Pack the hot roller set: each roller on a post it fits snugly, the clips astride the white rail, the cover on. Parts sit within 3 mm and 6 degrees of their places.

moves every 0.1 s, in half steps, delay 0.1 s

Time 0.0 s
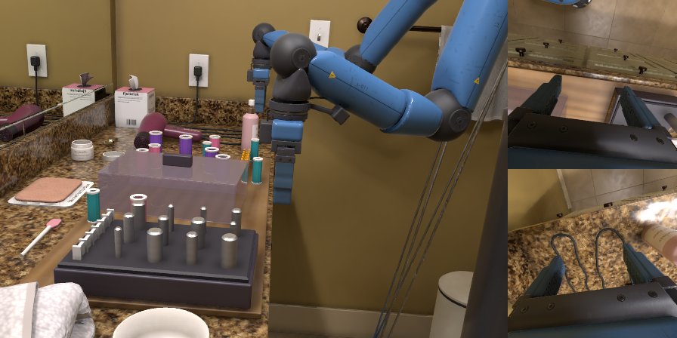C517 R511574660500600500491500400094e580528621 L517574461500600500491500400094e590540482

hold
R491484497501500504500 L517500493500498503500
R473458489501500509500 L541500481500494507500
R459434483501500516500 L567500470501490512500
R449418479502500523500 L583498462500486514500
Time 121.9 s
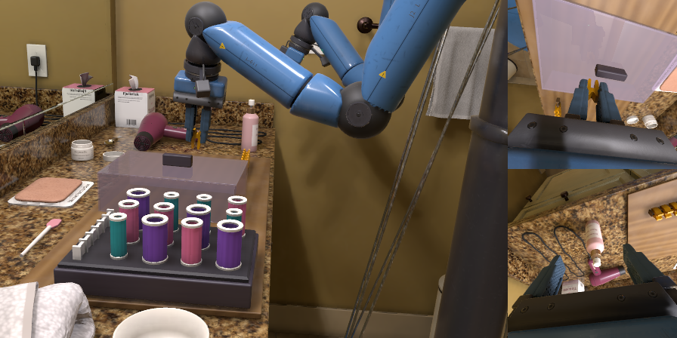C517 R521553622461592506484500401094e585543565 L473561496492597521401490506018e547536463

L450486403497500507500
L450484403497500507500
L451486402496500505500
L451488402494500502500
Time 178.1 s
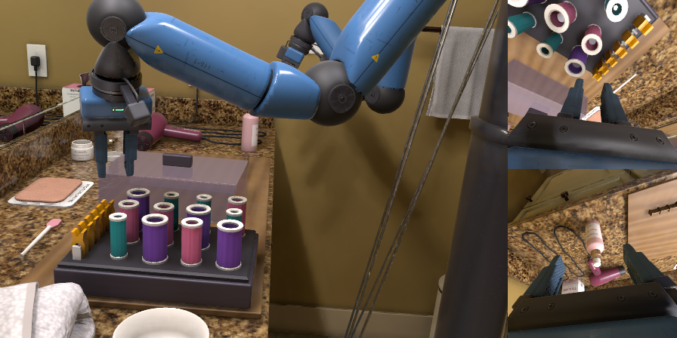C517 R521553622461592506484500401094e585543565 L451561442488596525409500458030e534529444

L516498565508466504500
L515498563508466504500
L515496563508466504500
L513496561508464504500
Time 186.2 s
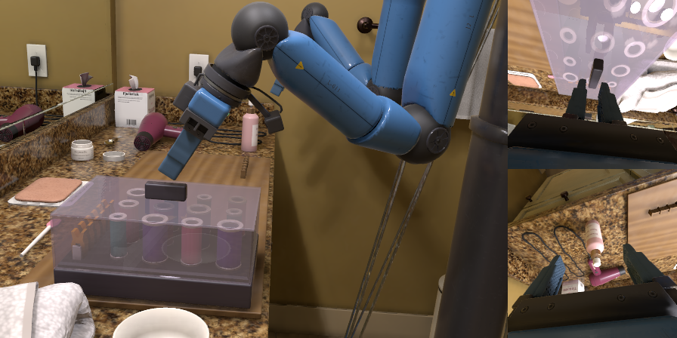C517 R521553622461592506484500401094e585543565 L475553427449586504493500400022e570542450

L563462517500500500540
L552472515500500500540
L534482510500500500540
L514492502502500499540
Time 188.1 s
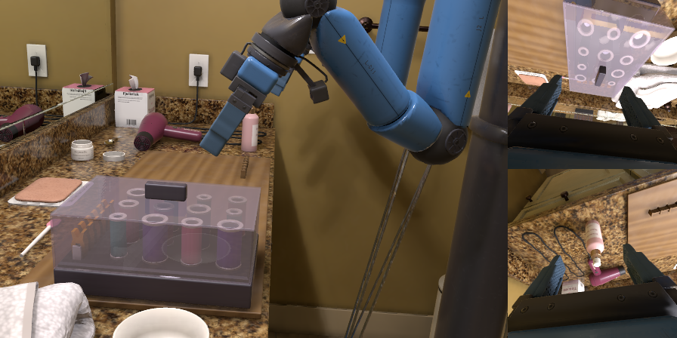C517 R521553622461592506484500401094e585543565 L488545431449586504493500400094e577543452

done
